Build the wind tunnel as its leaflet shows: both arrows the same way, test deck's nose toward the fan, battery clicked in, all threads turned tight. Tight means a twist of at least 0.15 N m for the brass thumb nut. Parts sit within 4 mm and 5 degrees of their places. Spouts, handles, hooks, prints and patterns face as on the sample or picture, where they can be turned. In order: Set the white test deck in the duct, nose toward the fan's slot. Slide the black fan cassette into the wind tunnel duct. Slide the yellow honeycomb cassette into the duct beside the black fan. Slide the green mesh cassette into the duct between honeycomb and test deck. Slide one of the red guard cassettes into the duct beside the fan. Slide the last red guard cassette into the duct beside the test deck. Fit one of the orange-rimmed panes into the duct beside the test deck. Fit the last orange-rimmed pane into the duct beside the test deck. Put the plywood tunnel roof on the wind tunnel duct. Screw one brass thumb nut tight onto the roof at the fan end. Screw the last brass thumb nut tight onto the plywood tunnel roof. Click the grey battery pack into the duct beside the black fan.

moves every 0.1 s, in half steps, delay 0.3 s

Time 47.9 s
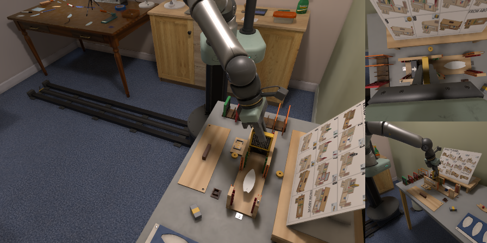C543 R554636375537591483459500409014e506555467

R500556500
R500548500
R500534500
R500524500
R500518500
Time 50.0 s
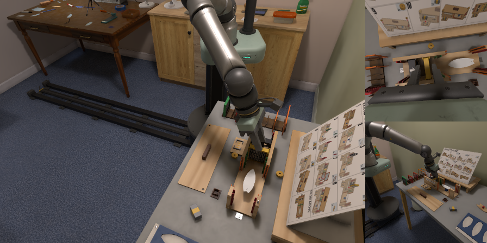C543 R554644377536591480451500413030e506557467

R487498559500536500500
R487500556500536500500
R487500553500534500500
R488500552501534501500
R490500550503534500500
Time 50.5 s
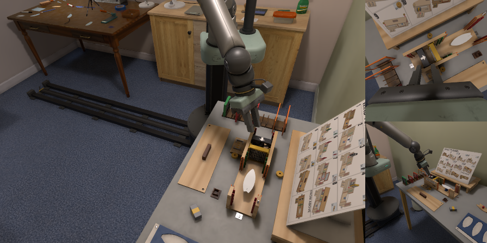C543 R551640392527591469425500434025e507537478

R488500549501534499500
R486500549500534500500
R487500550501536501500
R487500550501536501500
R487500553500534500500
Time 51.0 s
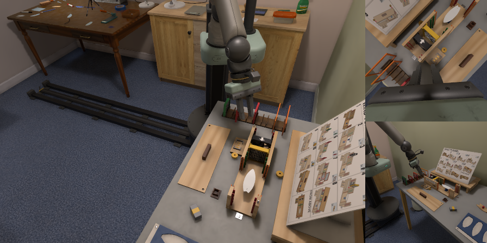C543 R547640406516591462407500463025e519523488

R487500553500534500500
R487500553500536500500
R487500556501534501500
R485500562501534501500
R482502567500536500500
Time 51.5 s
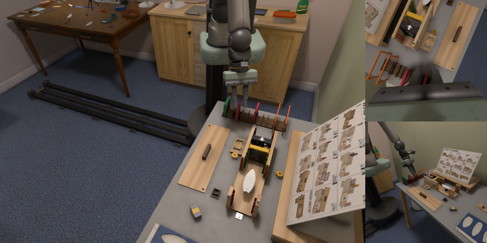C543 R543640420502591459400500496025e536514496

R483504576500536500500
R484506569501532501500
R488508549501526501500
R491512527501518501500
R494512513501512501500
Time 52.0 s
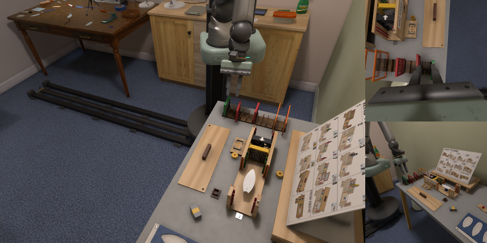C543 R539641439488591461405501530025e553509506

R496508504
hold
R500500500500500500500
R500500500
hold
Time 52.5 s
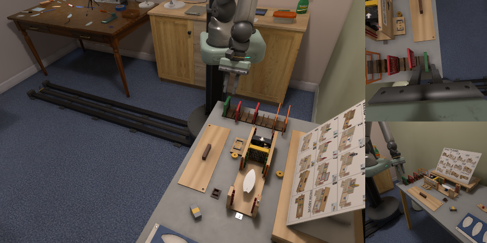C543 R537643445483591463409500542025e561510508

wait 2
R497518492
R494536486
R493540483
R494534486
R495530488
R497524489
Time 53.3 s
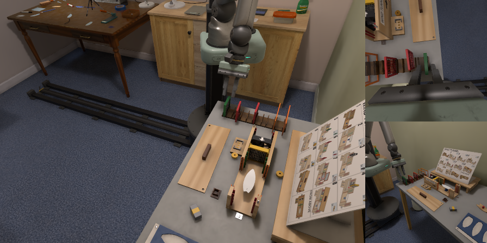C543 R536647443483591463409500542025e562513503

R498512496
hold
R500500500
R500500500500500500483
hold
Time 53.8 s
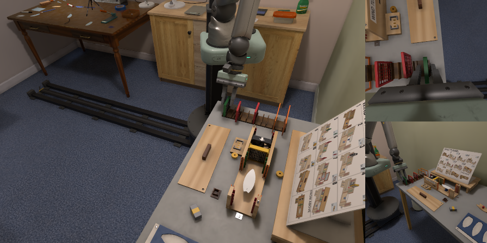C543 R535655440483591463409500542025e562518494

hold
hold
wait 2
R500482500
R500460500
R500438500
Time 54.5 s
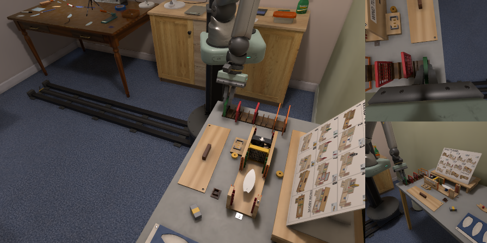C543 R535654440483591463409500542009e562518494

R500424497
R501422493500492500500
R503432484500480500500
R507454463500472500500
R511474443500468500500
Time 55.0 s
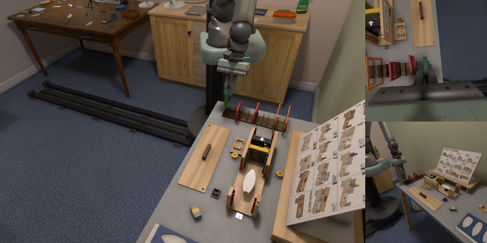C543 R535637440484591463408500540009e557508510

R513490431500464500500
R513496431500464500500
R514500434499464499500
R515500438499464499500
R513500441500464500500
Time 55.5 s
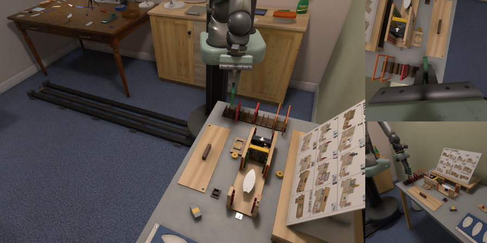C543 R538630427495592460401500513009e545507509

R514500443500464500500
R511500443499466499500
R511500446499466499500
R511500446500464500500
R513500444500464500500
